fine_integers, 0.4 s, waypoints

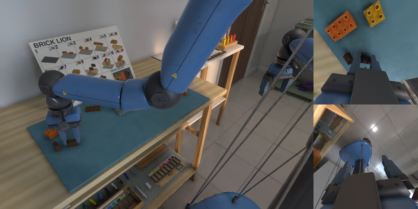R 246 -251 92, 0 0 -100, -21 -98 0, 94. L 355 574 29, 0 0 -100, -19 -98 0, 31. Camera -216 516 539, 74 -34 -58, -41 -91 2
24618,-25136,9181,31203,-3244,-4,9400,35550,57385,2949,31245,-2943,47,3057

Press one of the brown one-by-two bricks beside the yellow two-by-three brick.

24611,-25184,9202,31204,-3248,-4,9400,35743,57115,3666,31284,-2863,14,0
